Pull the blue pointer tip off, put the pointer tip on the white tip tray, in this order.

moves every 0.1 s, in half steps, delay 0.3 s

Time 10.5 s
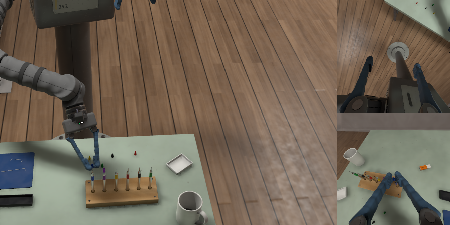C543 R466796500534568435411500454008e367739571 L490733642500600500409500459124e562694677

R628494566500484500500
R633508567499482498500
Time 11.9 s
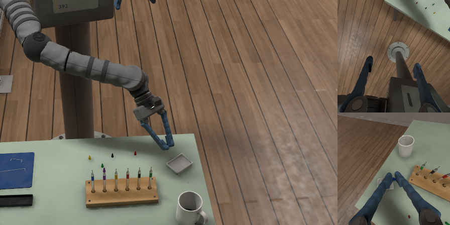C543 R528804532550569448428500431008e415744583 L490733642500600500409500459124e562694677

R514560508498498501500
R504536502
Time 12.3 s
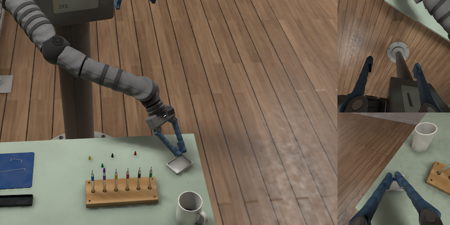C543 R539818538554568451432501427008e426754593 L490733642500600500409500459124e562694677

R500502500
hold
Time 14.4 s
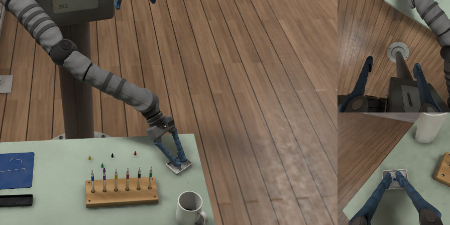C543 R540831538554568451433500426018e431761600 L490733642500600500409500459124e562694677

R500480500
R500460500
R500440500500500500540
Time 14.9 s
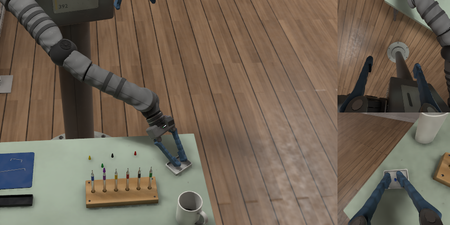C543 R540829538554568451432500426018e430759598 L490733642500600500409500459124e562694677

R500406500500498500540
R500414500500498500540
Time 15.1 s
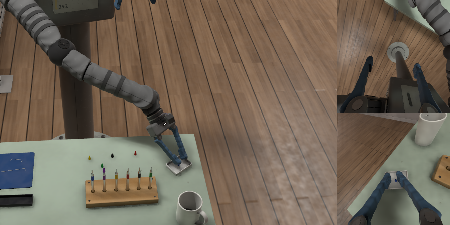C543 R540826538554568451432500426018e429758597 L490733642500600500409500459124e562694677

R501434502500500500540
R500454500500500500540
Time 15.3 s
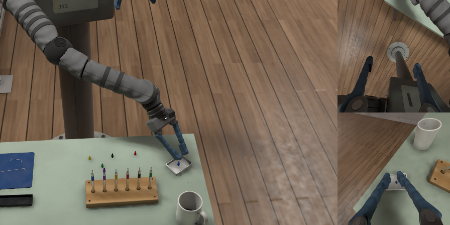C543 R540819538554568451432500426029e427754594 L490733642500600500409500459124e562694677

R500474500500500500540
R500488500500500500540
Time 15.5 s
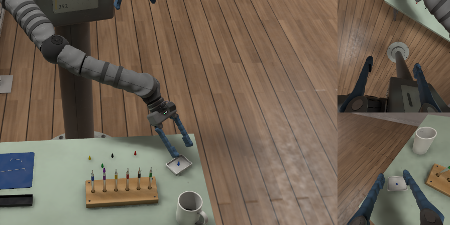C543 R540810538554568451433500426058e425749590 L490733642500600500409500459124e562694677

R500496500500500500527
hold
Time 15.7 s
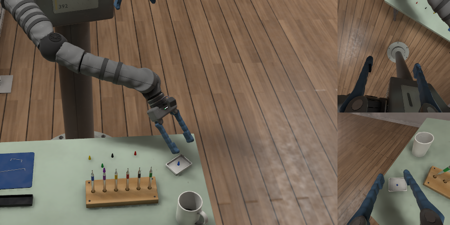C543 R540807538554568450433500426071e425748590 L490733642500600500409500459124e562694677

hold
hold
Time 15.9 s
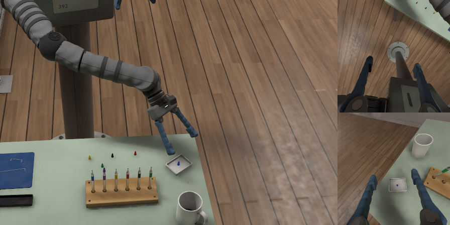C543 R540806538554568451433500426111e424747590 L490733642500600500409500459124e562694677

hold
hold
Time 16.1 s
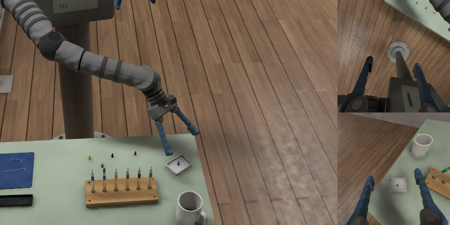C543 R540806538554568451433500426124e424747590 L490733642500600500409500459124e562694677

hold
hold
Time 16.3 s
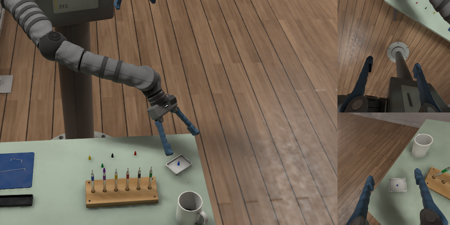C543 R540806538554568451433500426124e424747590 L490733642500600500409500459124e562694677

hold
hold
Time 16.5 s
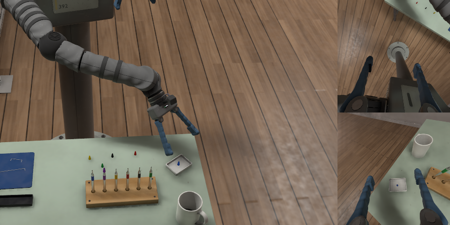C543 R540806538554568451433500426124e424747590 L490733642500600500409500459124e562694677

hold
hold
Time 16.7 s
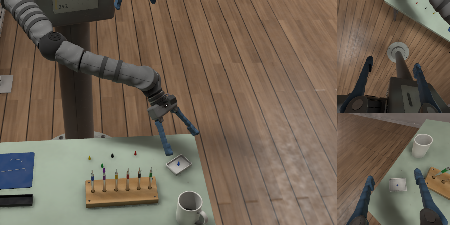C543 R540806538554568451433500426124e424747590 L490733642500600500409500459124e562694677

done
